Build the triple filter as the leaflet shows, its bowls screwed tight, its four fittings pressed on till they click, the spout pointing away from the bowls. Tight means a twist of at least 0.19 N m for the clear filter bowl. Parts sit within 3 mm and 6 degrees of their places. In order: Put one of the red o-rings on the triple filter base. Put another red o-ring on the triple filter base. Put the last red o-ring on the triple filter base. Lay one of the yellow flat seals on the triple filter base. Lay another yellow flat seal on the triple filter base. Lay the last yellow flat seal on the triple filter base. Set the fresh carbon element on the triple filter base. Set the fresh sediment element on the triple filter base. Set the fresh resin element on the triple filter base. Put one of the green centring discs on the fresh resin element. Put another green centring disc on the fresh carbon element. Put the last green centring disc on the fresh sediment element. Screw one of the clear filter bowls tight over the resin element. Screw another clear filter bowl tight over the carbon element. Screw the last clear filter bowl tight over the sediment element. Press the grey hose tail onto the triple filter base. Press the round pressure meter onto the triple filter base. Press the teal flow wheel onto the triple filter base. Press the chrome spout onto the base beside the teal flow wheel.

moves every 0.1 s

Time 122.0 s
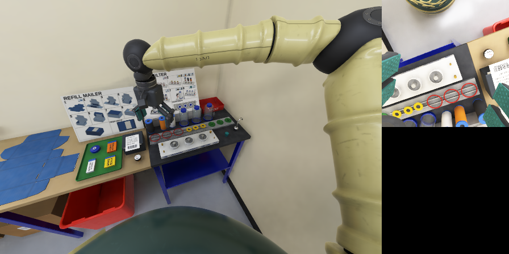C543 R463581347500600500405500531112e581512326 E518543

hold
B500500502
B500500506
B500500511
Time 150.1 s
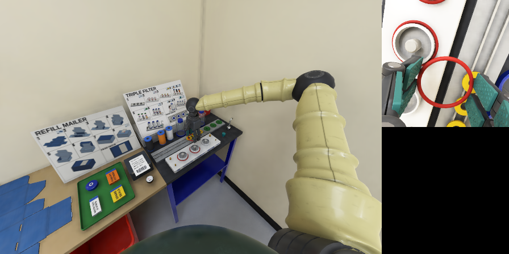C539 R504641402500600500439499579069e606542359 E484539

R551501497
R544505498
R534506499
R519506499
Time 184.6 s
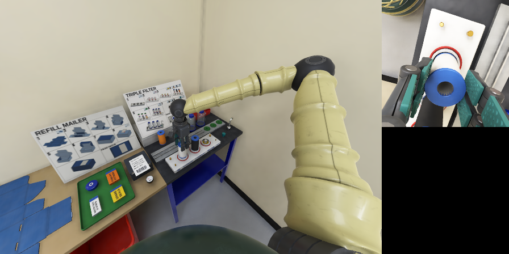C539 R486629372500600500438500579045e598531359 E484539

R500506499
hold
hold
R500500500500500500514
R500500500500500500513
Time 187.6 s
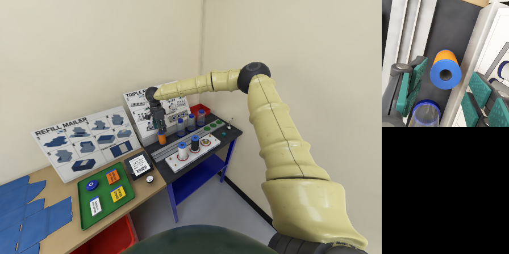C539 R448629409500600500438500579058e558538372 E484539

hold
hold
R500511499
R500522499
R500524500
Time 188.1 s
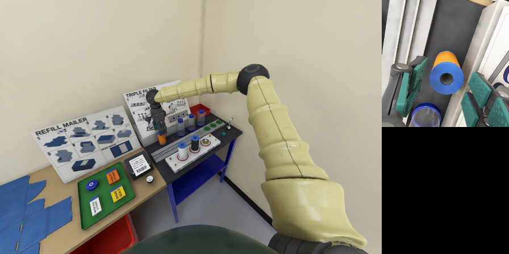C539 R448634408500600500438500579058e557540372 E484539

R500518501
R500510499
R500503499
hold
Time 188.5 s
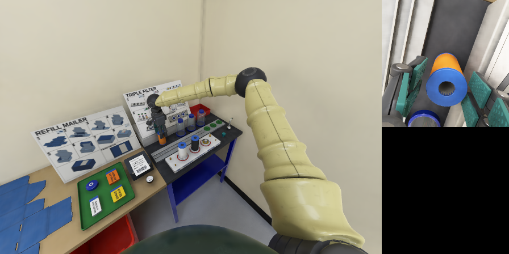C539 R448639408500600500438500579058e556543373 E484539

R500499500500500500480
hold
hold
hold
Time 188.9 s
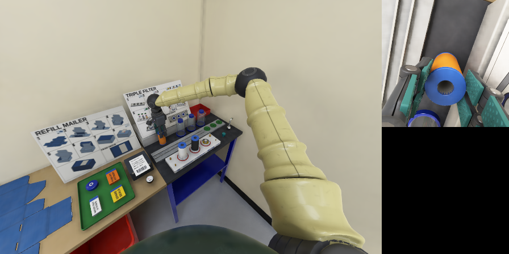C539 R448639408500600500438500579045e557543373 E484539

hold
hold
R506487499500500500490
R514474498
R528472497
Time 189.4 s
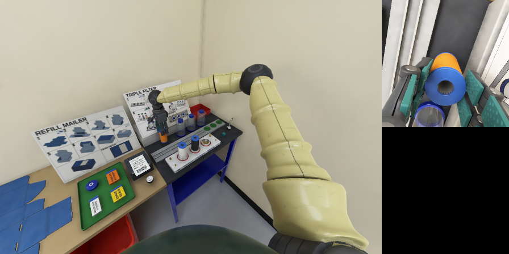C539 R453632408500600500438500579045e560540372 E484539

R540478495
R546484495
R547488495
R548490495
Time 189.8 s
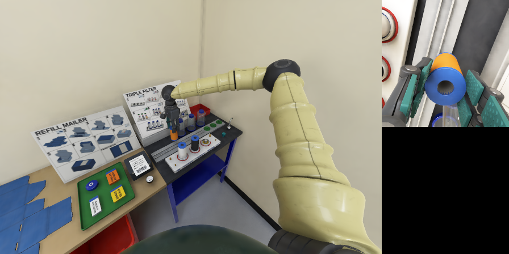C539 R473625406500600500438499579045e579535367 E484539

R549491495
R550493495
R550494495
R549495495
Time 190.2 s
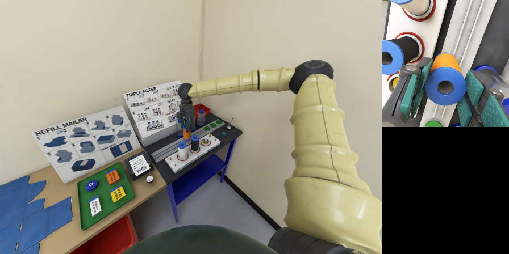C539 R495622404500600500438499579045e600534360 E484539

R549495495
R549497495
R548499495e542510478
R541500495e535512481
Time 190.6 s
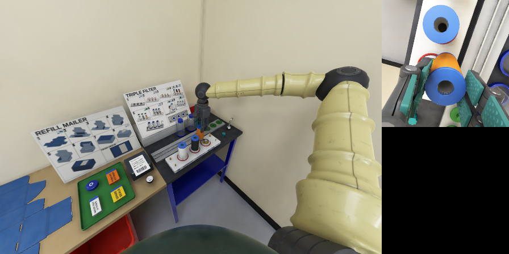C539 R516621402500600500438499579045e619537350 E484539

R531502496e526507484
R518502498e514504491
R508502499
hold
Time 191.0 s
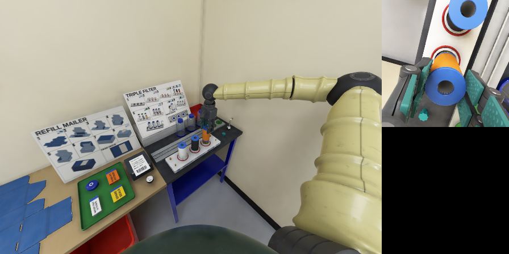C539 R523622401500600500438500579045e627540345 E484539

R501500500
R500499500
hold
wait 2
R499499500
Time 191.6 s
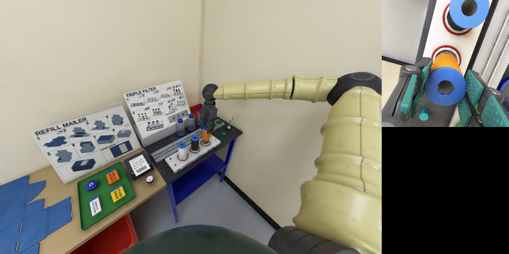C539 R523622401500600500438500579045e627540345 E484539

R498499500
hold
hold
hold
R500510499
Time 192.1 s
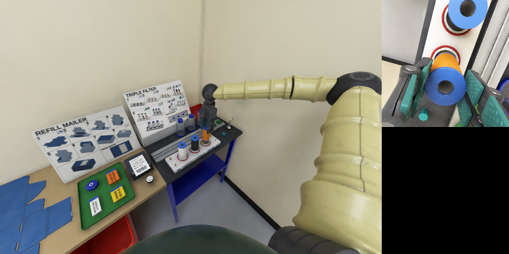C539 R523622401500600500438500579045e627539346 E484539

R501519500
R500518500
R500513499
R500506499
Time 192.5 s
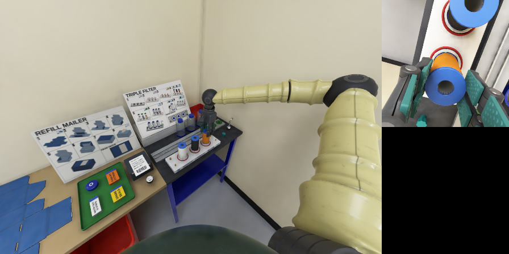C539 R523630401500600500438500579045e626542347 E484539

hold
hold
R500500500500500500515
R499500500500500500513
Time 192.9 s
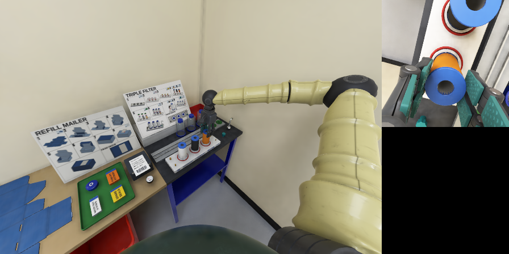C539 R523630401500600500438500579050e626542347 E484539

hold
hold
R501489501
R502472503
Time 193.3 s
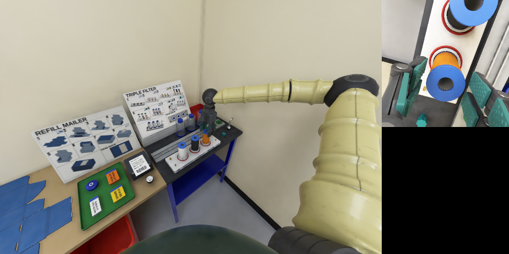C539 R524627402500600500438500579058e627541346 E484539

R506461511
R512461523
R518473535500500500476
R522492542
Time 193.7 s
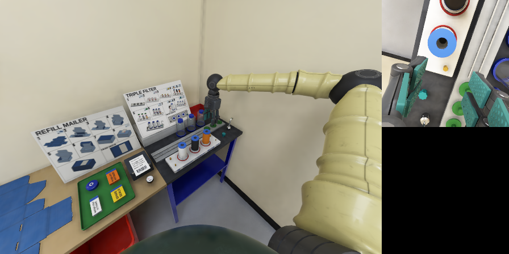C539 R530613414499600500438499579052e628537344 E484539

R525507545
R524517545
R523523544
R523526543
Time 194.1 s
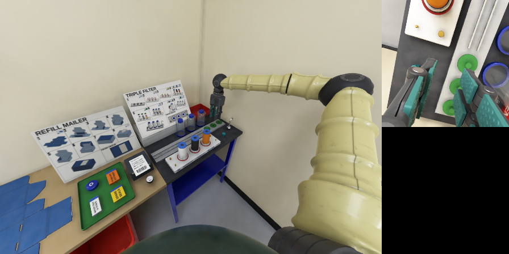C539 R541621434499600499439500579034e624541348 E484539

R522528541
R521530540
R521532539e487520514
R520533538e485521515
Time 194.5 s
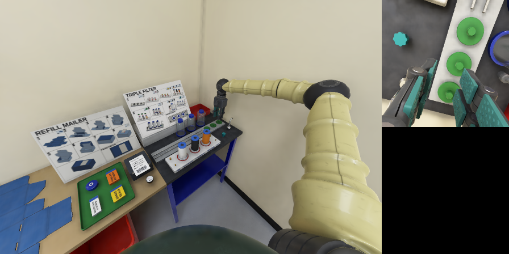C539 R551634451499600499439500579034e619548354 E484539

R519532535e485521514
R516529531
R512523523
R507514513
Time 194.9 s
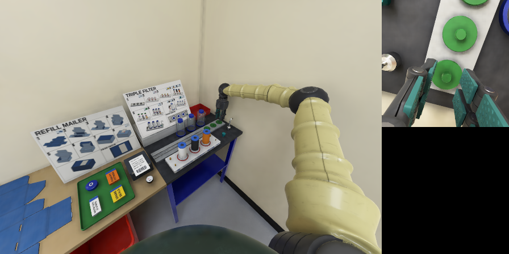C539 R557645463499600499439500579034e612557360 E484539

R502506505
R500502501501500499500
hold
hold
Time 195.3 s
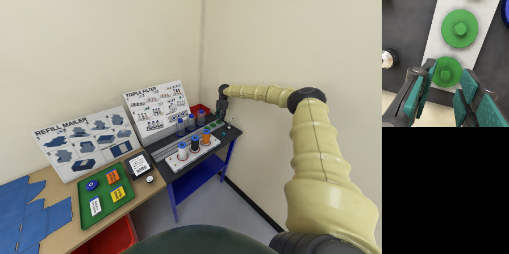C539 R557646464500600500439500579034e611558361 E484539

hold
R499508500
R499516500
R499518500
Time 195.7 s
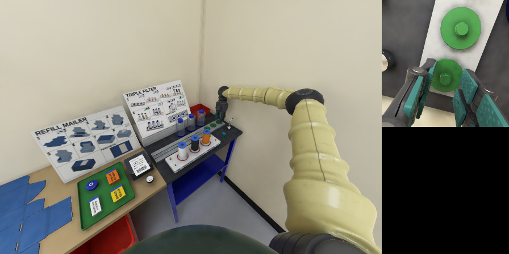C539 R557650464500600500439500579034e610559361 E484539

R500513500
R500507499
hold
hold
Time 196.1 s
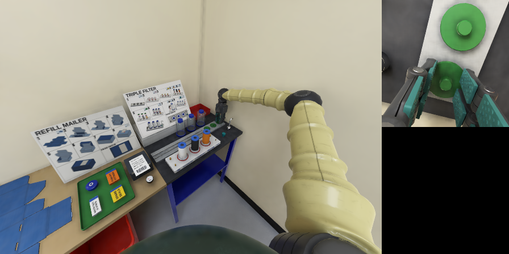C539 R557654464500600500439500579034e610561362 E484539

R499499500500500500472
hold
hold
hold
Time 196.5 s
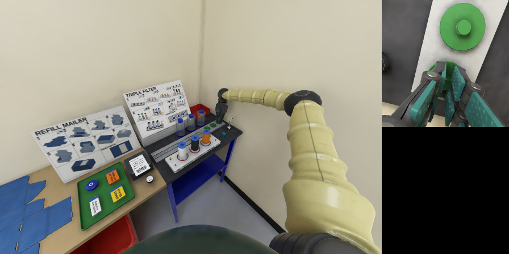C539 R557654465500600500439500579011e610561362 E484539

hold
hold
R499481498
R498463496
R494452489
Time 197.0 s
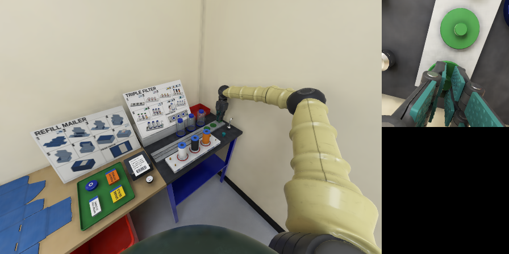C539 R557646464500600500438500579010e611557360 E484539

R489452481
R485457473
R481463466
R478469460
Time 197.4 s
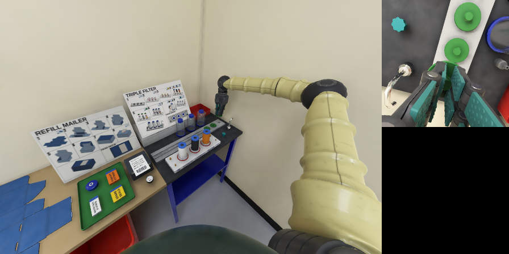C539 R551627453500600501439499579010e618547354 E484539

R475475456
R475481454
R474484453
R474488452
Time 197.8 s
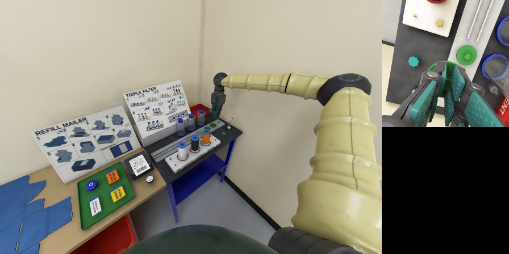C539 R540618433500600501439499579010e624541348 E484539

R473491451
R473495451
R473498452
R476503457
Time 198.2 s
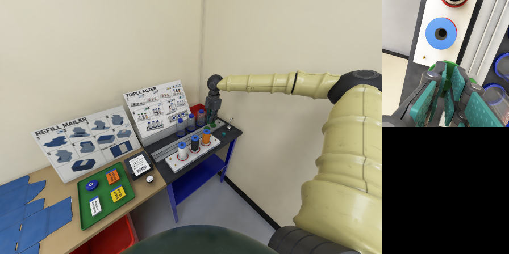C539 R529615412501600501439499579010e627537345 E484539

R480507465
R487508478
R494507490
hold
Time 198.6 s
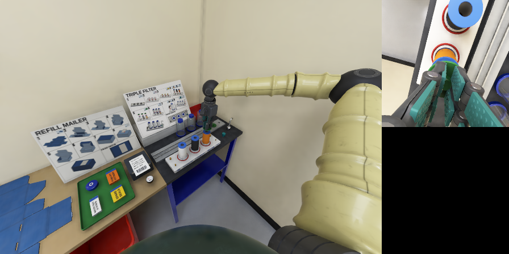C539 R523618401500600500439500579010e627537345 E484539

R499501499
hold
hold
R500507500
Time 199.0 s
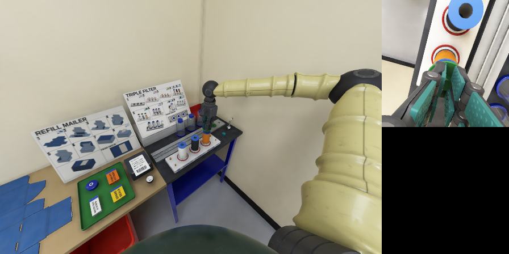C539 R523619401500600500439500579010e627537345 E484539

R500514500
R500514500
R500509500
R500504499
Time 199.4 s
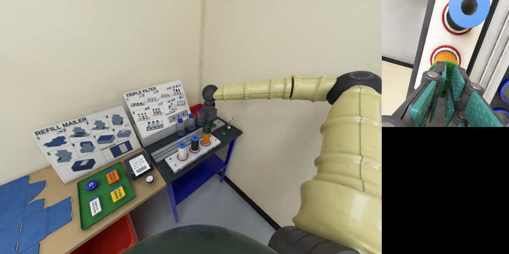C539 R523624401500600500439500579010e626539345 E484539

hold
hold
R499500500
R499500500500500500516
hold
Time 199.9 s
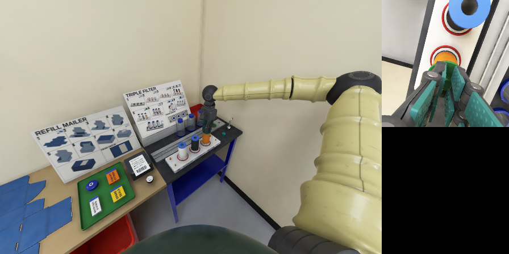C539 R523624401500600500439500579011e626539346 E484539

hold
hold
R500497500
R501484502e502499498
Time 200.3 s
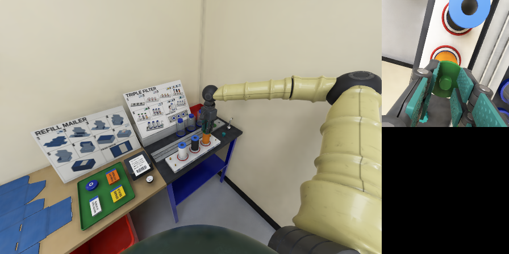C539 R523624401500600500439500579026e627539345 E484539

R503472508
R509479523
R514493537500500500508
R516509544
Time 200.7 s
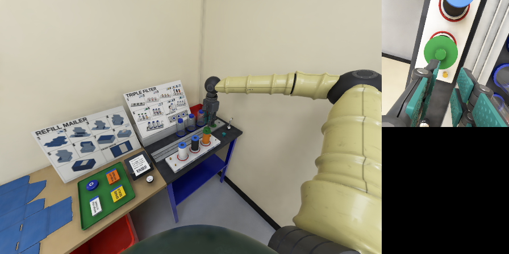C539 R527616411500600500439500579030e626538346 E484539

R516520543
R516525541
R515527539
R515528539
